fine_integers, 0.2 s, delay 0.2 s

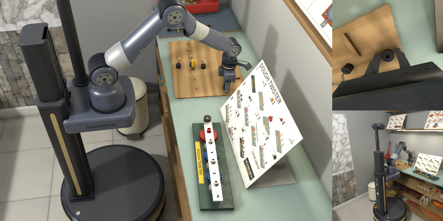R 609 62 23, 0 -1 -100, -13 -99 1, 43. Base. Camera 192 -1176 1162, 7 70 -71, 99 -12 -2
60877,6172,2307,31287,-1984,72,4304,0,0,0

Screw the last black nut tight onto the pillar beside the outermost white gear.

60836,6207,2315,31287,-1986,74,2404,4,8,1
